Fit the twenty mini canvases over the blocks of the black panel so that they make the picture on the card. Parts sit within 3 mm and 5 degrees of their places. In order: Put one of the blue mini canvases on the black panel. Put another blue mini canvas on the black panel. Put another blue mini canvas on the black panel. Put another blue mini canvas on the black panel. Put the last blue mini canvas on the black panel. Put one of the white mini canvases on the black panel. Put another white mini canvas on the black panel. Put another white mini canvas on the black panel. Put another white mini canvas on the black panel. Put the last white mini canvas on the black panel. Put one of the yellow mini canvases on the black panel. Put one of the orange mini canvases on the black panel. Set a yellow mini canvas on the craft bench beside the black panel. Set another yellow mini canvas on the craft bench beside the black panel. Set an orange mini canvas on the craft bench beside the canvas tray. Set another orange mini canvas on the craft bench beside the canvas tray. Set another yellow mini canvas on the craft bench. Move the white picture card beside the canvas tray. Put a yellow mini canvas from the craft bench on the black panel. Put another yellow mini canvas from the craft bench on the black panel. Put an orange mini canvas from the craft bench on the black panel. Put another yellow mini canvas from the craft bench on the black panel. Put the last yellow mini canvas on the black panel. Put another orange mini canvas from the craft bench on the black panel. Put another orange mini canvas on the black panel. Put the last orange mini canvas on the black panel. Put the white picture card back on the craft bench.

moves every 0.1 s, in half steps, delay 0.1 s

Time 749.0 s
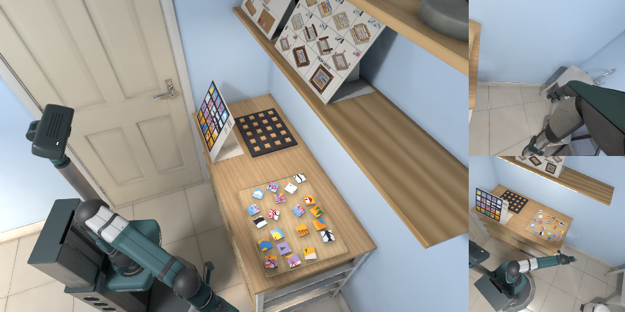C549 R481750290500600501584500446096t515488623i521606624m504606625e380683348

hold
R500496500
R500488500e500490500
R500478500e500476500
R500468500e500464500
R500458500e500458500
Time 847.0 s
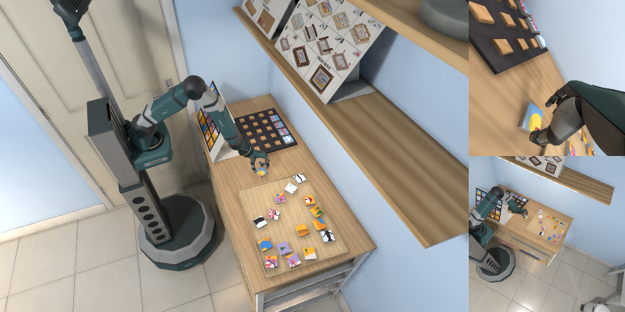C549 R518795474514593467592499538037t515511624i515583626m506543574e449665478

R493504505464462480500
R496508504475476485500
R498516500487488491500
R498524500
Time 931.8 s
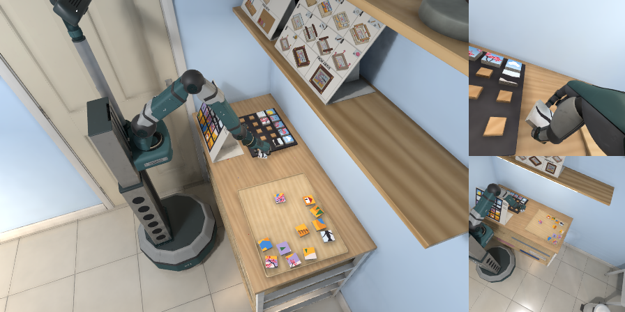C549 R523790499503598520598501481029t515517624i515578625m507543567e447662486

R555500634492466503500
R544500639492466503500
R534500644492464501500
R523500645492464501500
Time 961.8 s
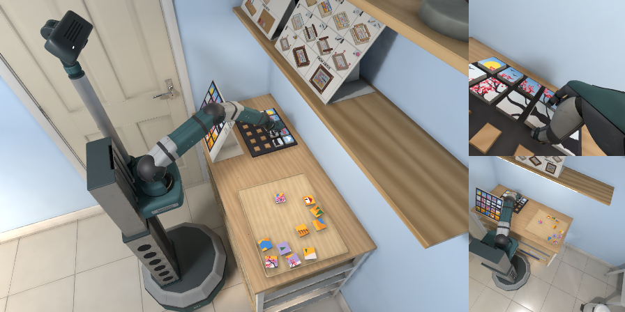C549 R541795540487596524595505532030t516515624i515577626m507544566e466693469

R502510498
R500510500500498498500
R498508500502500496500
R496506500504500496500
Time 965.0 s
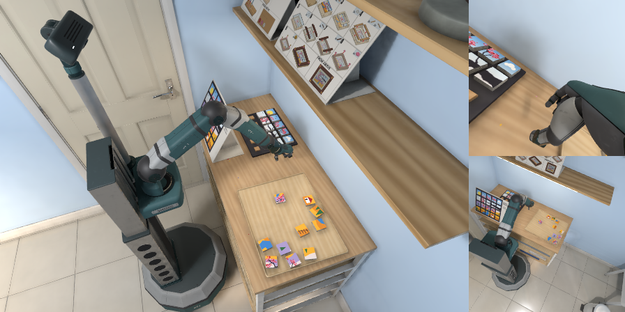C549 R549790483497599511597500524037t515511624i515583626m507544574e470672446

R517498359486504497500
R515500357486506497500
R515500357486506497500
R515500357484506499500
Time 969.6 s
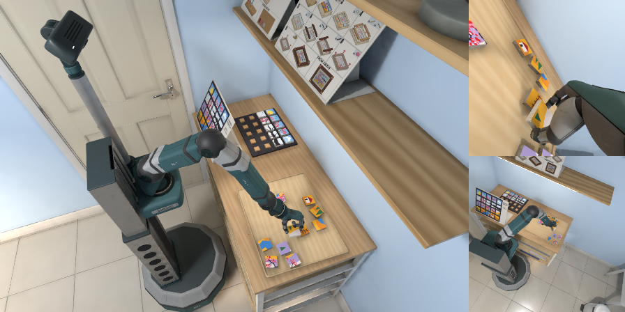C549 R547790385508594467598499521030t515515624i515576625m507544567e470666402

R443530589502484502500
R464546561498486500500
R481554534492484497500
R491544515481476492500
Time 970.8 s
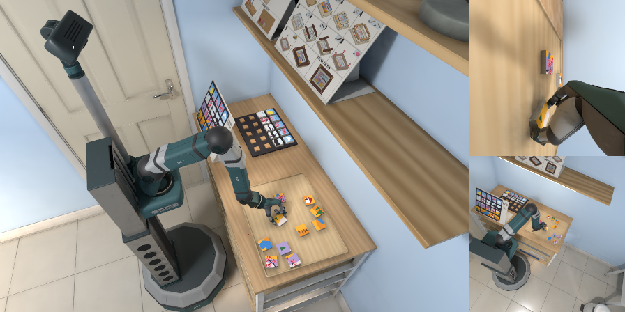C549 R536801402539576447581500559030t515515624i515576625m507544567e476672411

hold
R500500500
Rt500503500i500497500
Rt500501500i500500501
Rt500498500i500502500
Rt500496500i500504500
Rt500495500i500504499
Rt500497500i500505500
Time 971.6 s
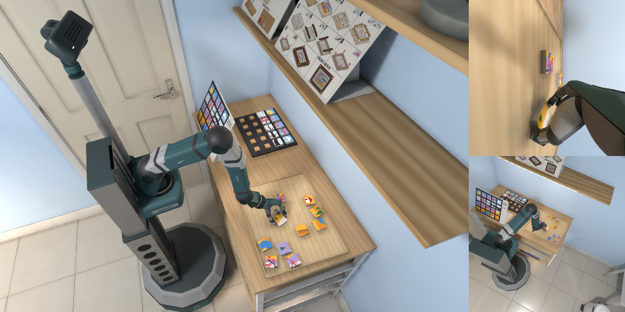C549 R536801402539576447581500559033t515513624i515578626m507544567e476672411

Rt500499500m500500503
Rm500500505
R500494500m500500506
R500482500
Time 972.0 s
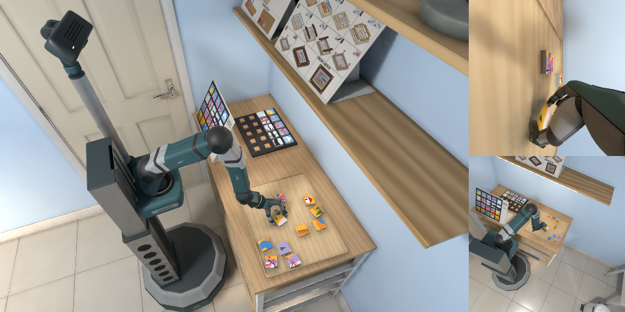C549 R536801402539576447581500559038t515510624i515583626m507544569e476672411

R500474500
R502468498504504502500m500500501
R502474498515512509500
R504484496527524517500
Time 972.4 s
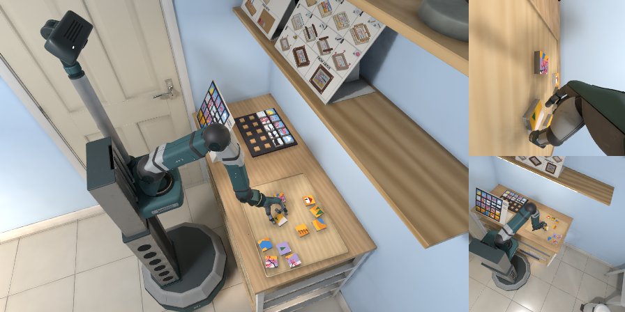C549 R536797402538576448581500559038t515510624i515583626m507544573e473668412

R507492495538536522500
R509496493546548522500
R507494493552558519500
R505496492553566513500
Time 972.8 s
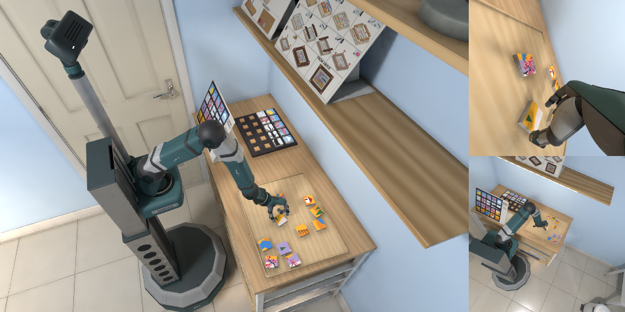C549 R536795401516591463593499538038t515510624i515583626m507544574e470664410

R503498492554572507500
R501498490554576499500
R497500490555578491500
R495500489554576485500
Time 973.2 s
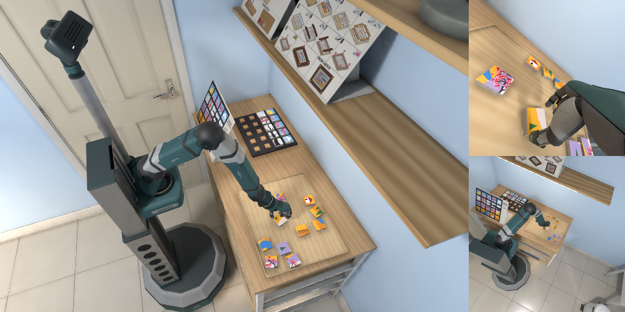C549 R536795401500600498599500488038t515510624i515583626m507544574e469663408

R493502491550570479500
R493504491547564472500
R491506493543556466500
R490506495542548462500
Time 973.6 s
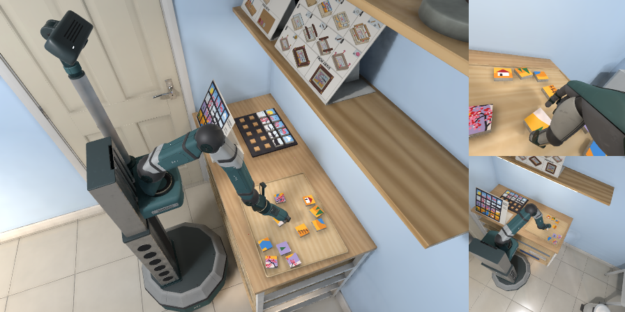C549 R536795401521593529581500441038t515510624i515583626m507544574e470664405

R490506497536538463500
R492506497527526470500
R494510497516516479500
R496518500507508489500
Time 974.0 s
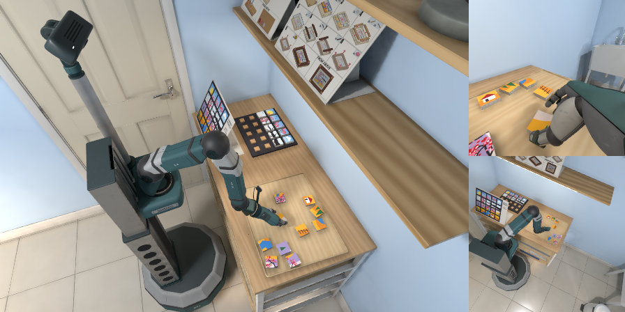C549 R535795400552576540561500421038t515510624i515583626m507544574e474671403

R500524500
R502528500
R500524500500500500500
hold
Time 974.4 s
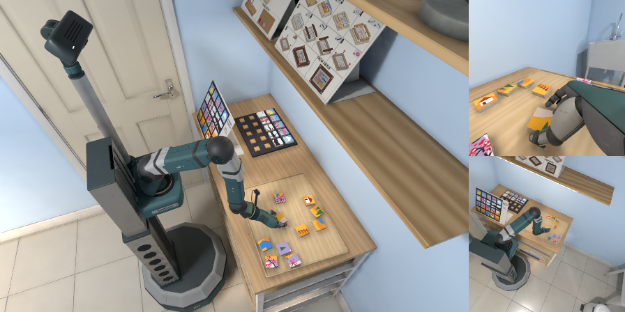C549 R535799400557571541559500419038t515510624i515583626m507544574e477677403

hold
hold
Rt500505500i500491500
hold
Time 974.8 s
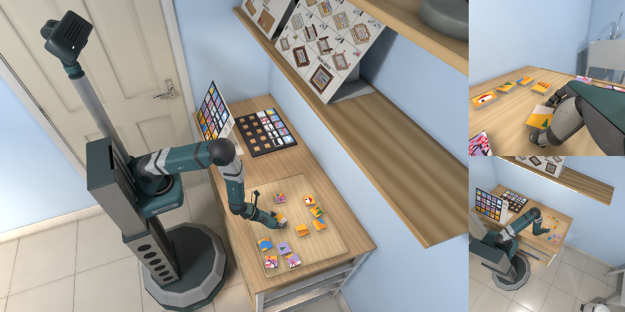C549 R535801400557571541559500419038t515510624i515583626m507544574e478678402

Rt500505500i500495500
Rt500499500i500498499
Rt500503500i501495499
Rt500505500i501493499m500500497
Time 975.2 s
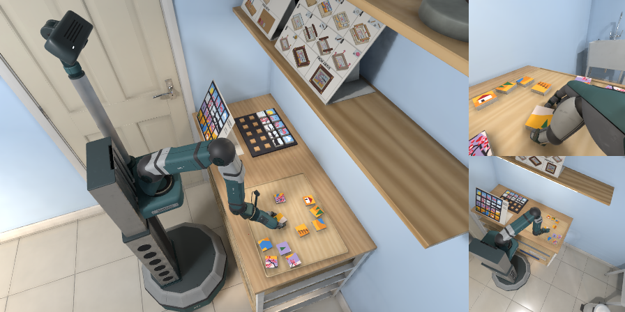C549 R535801400557571541559500419032t515513624i515576625m507544574e478678402

R500500502498498504500
R502500504495494508500t500506500m500500497
R503498510489486515500m500500497
R504496516480476524500m500500497
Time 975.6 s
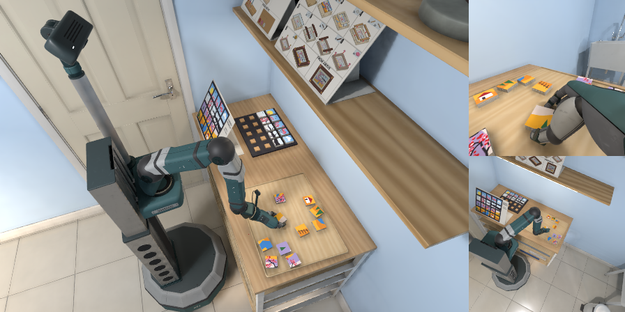C549 R535801401553574541561500421031t515514625i515575625m507544571e477677403

R506494523471466529500m500500497
R508494527467458531500
R507496529463452531500
R507496529461446528500
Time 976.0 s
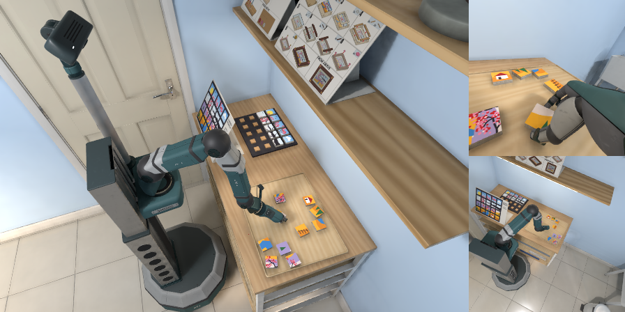C549 R535801405527590533579499438031t515514625i515575625m507544567e474671406

R507498529462444523500
R506498527462446517500
R502498522471456509500
R501496514482472504500
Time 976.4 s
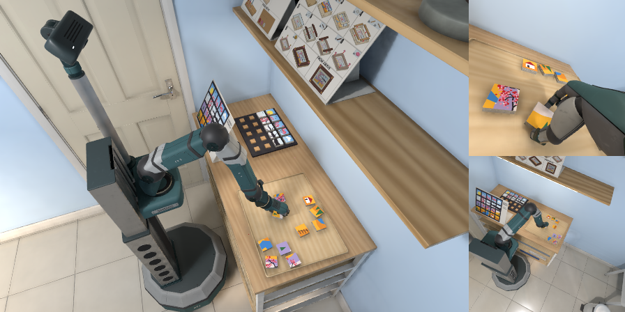C549 R536801410504599513596500473030t515514625i515575625m507544567e473667410

R499480508492488503500
R500454504498496502500
R499444510500498500500
R500454524502496500500
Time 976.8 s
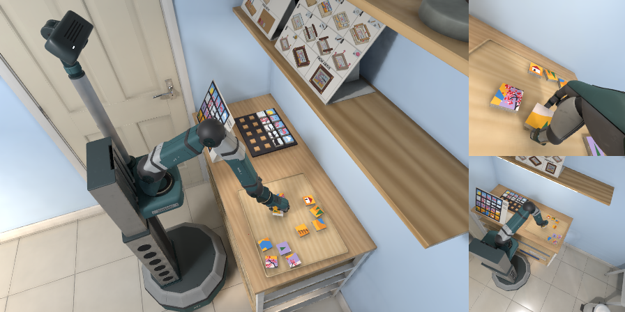C549 R535795411501600507598500482031t515514625i515575625m507544567e470664412

R499474554502492500500
R498490590504486500500
R495498620506482501500
R495500636506480503500
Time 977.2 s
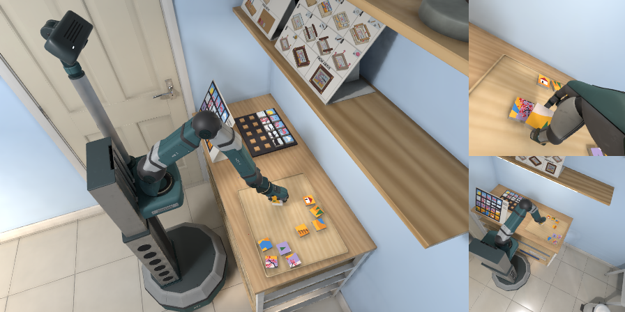C549 R535790424501600509599500489031t515514625i515575625m507544567e466659417

R495500642506478503500
R494500644506478503500t501505499m500500499
R494500646508480503500
R494500646508480503500
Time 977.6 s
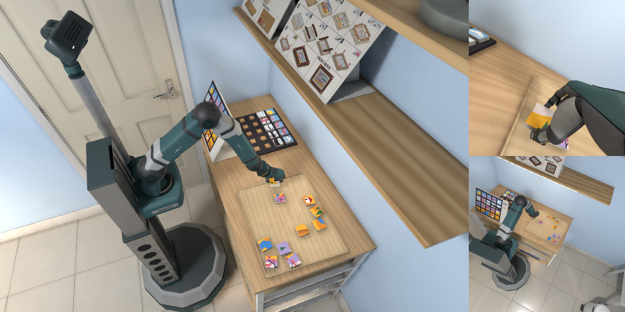C549 R534790452497599513600502504031t515514624i515575625m507544567e466660430

R494500646508480501500
R494500646508482503500
R492500646508484503500
R492500648506484503500
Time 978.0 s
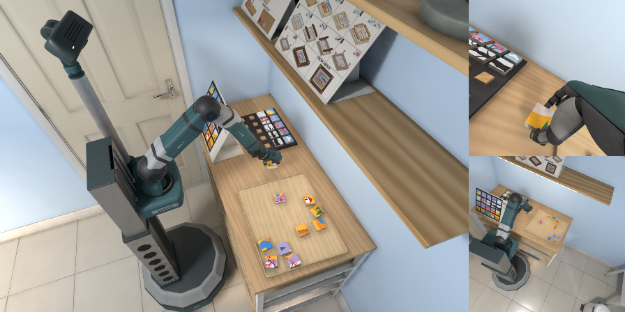C549 R533790481493598517598504517031t516514624i515575625m507544566e465663443

R493502644506484503500
R493504640506486503500
R495512622506488503500
R495520592
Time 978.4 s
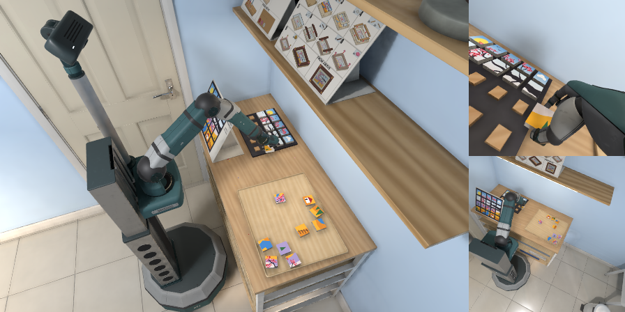C549 R531791510489598519596505528031t516514624i515575625m507544566e464670456

R497522556504496500500
R498516526
hold
R498502500
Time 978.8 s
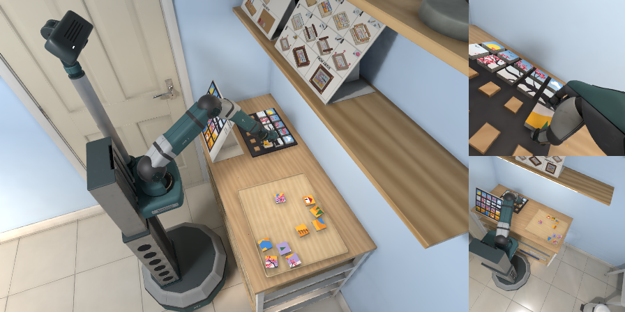C549 R531794520488597520595506531031t516514624i515575625m507544566e464676462

hold
hold
hold
R504504504498498500500
R505508507498496500500
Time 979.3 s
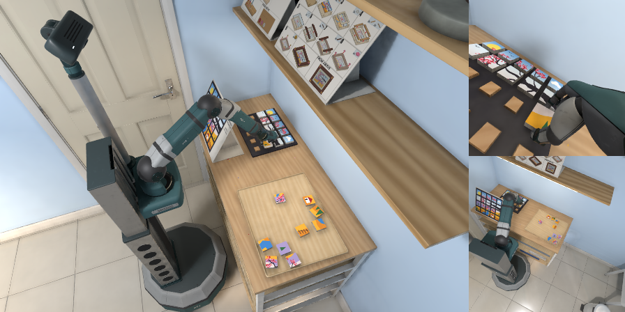C549 R531795520488597520595505531031t516514624i515575625m507544566e464676462

R504512504
R502510500
R498508498502500498500
R498506496502500496500
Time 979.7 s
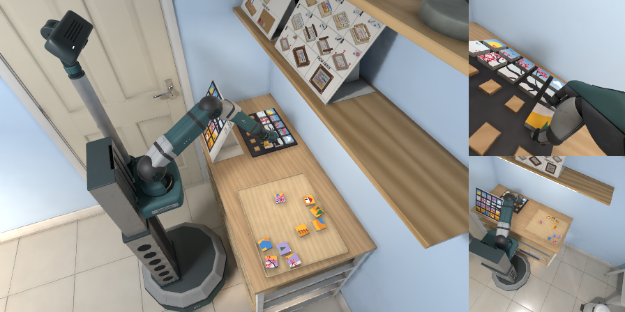C549 R531797520488597519594505532031t516514624i515575625m507544566e465679463

R498506496502500496500
R498506498502500496500
R498506498503500494500
R498504498502500496500
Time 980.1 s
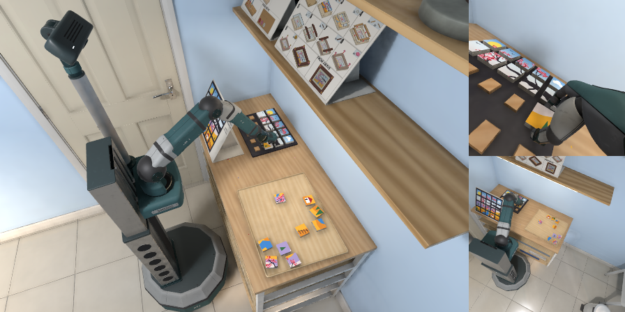C549 R531798520491597521595502532031t516514624i515575625m507544566e465679463

R500502498502500498500
hold
hold
R500500500
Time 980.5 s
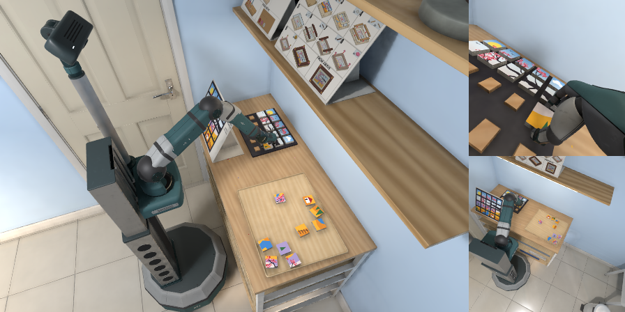C549 R531798520492597522595500532030t516514624i515575625m507544566e465679463

Rt501504500i500496500
R496500500t500501500i500499500
R494500497t500499500i500501500
R494500497t500496500i500503500
Ri500502500
R501498492500500500500t500498500i500501500
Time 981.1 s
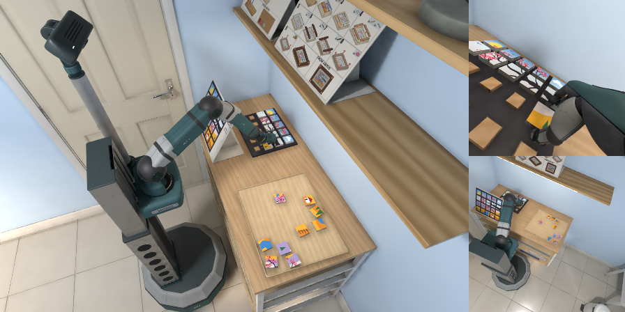C549 R530798520492597522595500532034t516512624i515579626m507544566e465679463

R505494484500502500500
R511486471500506500500
R514476459500508500500
R514464457500508500500
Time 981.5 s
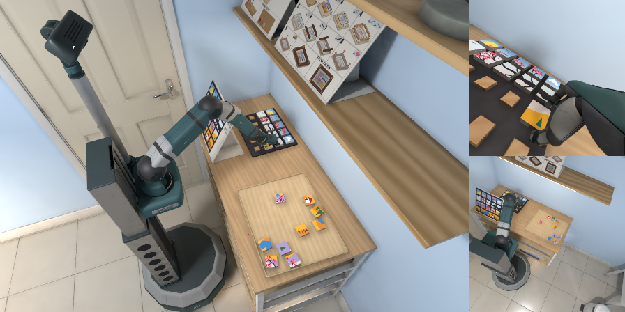C549 R532797516493597523595500530036t516511624i515579626m507544566e465677461

R512458461500506500500i500503500m500500504
R512470457496502500500m500500506
R513488449492500497500i500503500
R517498421486496497500t499500500m500500504
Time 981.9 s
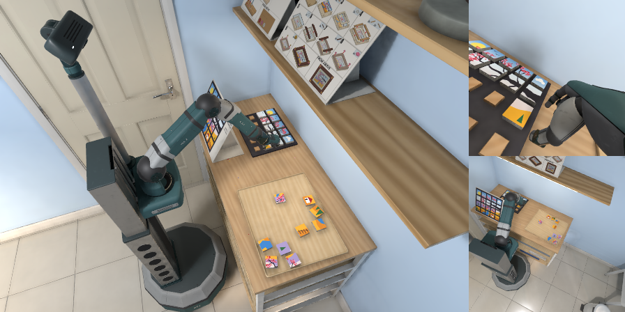C549 R534790507494598521596500527037t516511624i515582626m507544571e464671456

R524500394480494494500
R528498374478492494500
R529498366476492494500
R529500364476492494500m499500501
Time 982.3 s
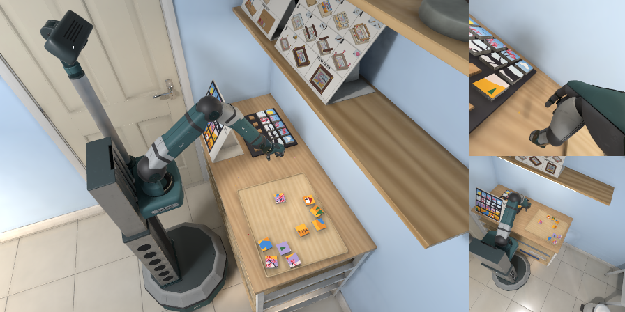C549 R539790485498600508595500531037t515511624i515582626m507543573e466667448

R529500362477492492500
R529500360477492492500
R529500360475492492500
R529500362477492490500
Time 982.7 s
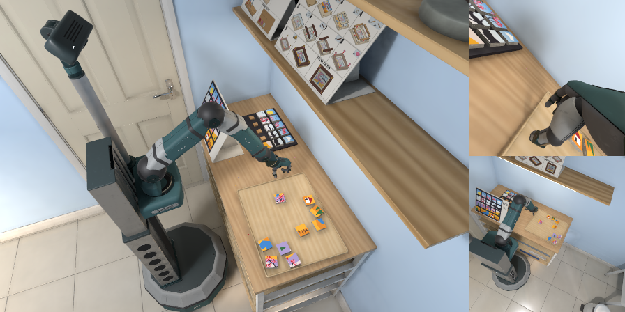C549 R545790457503600492593500536037t515511624i515582626m506543574e469665436

R527502362477494490500
R527502360477496490500
R527500360477496490500
R527500360477498490500
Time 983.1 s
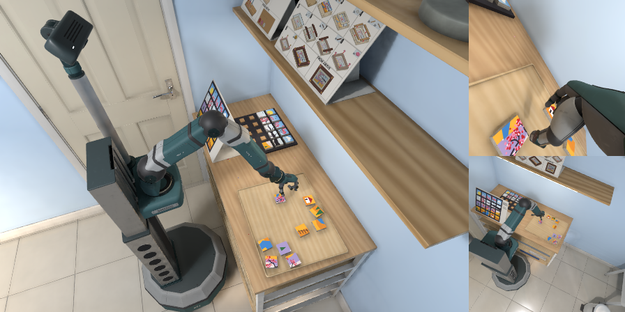C549 R551790429511596476592500540037t515511624i515582626m506543574e471665424

R527502360477498490500
R527506362477500490500
R524510370479500490500
R518518397483500492500
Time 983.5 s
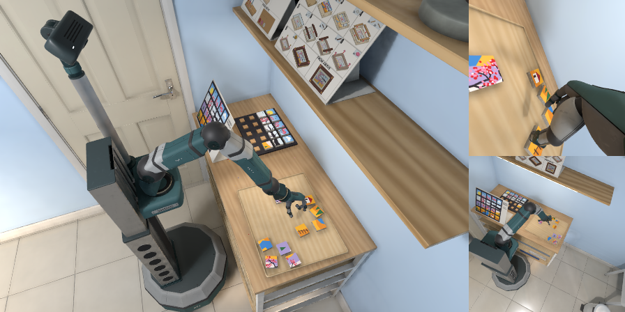C549 R557790401518590461591500541037t515511624i515582626m506543574e473668412

R513524427486500495500
R508520461
R504512482
hold
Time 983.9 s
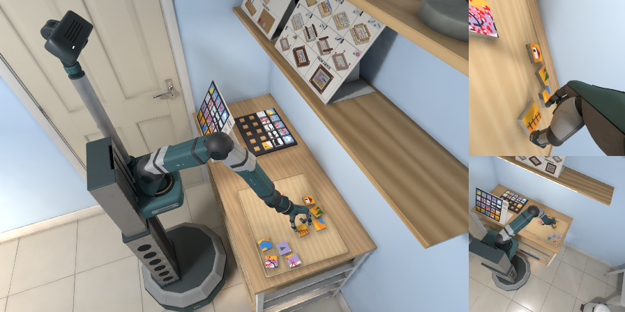C549 R560794388520587454591500541037t515511624i515582626m506543574e476673405

hold
hold
R500512500
R500522500
R500530500
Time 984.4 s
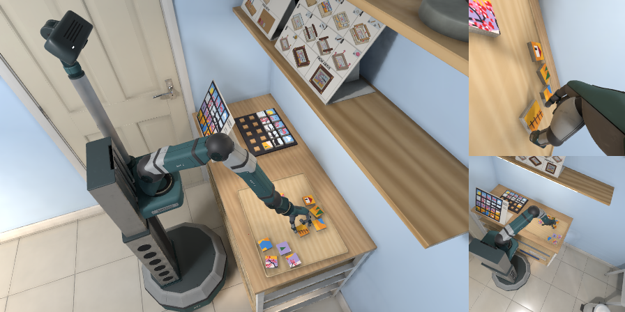C549 R559796387520586454591500541037t515511624i515582626m506543574e476674405

R500528500
R500518502
hold
hold
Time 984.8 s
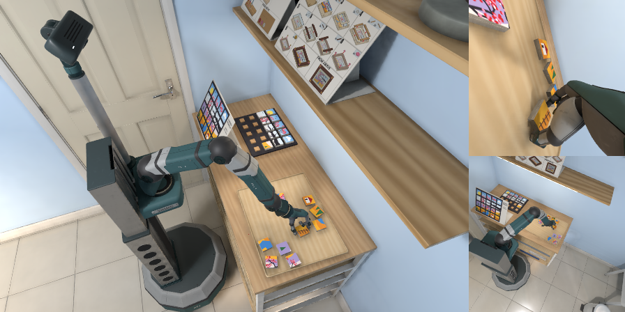C549 R560801388520586454591500541037t515511624i515582626m506543574e478678404

hold
R500488500
R500476500
R500470500
R498474500
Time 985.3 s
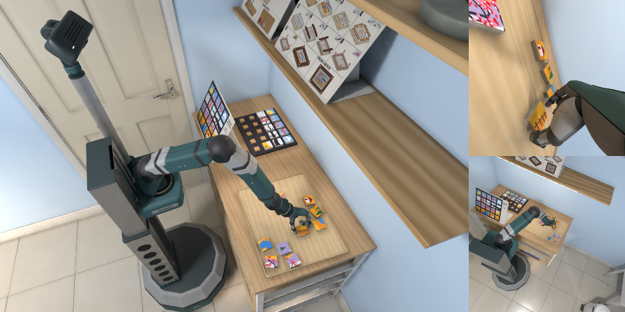C549 R560798388521586454591500541037t515511624i515582626m506543574e478676405

R500482498
hold
hold
hold
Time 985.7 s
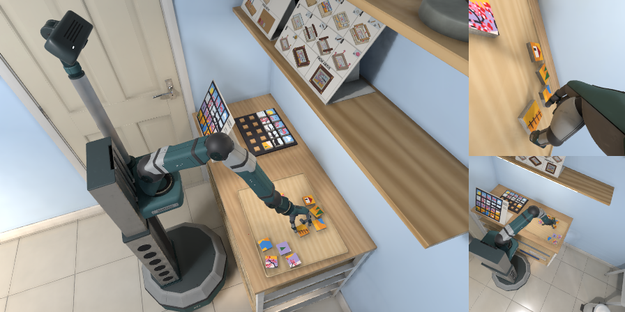C549 R560795387520586454591500541037t515511624i515582626m506543574e476674405

hold
R500512500
R500524500
R500530500
R500528500502502500500
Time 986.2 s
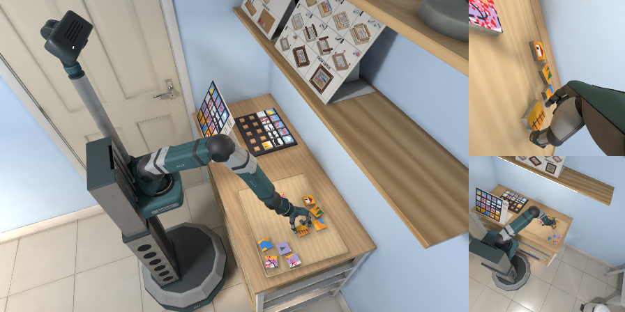C549 R560798387520586454591500541037t515511624i515582626m506543574e477675405

hold
R498506500
R500500500
hold
R500498500
R500488500
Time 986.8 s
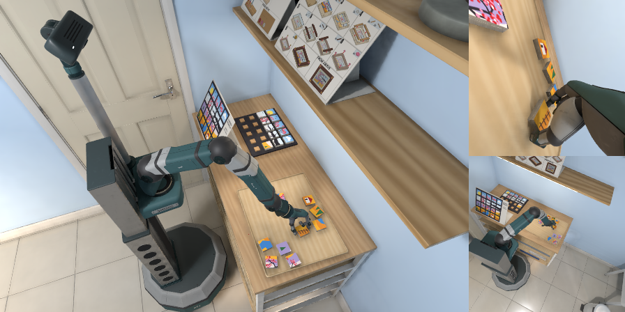C549 R560801387520587455592500540037t515511624i515582626m506543574e478678404

R500476500
R500472502
R500474502
R500482500498498500500
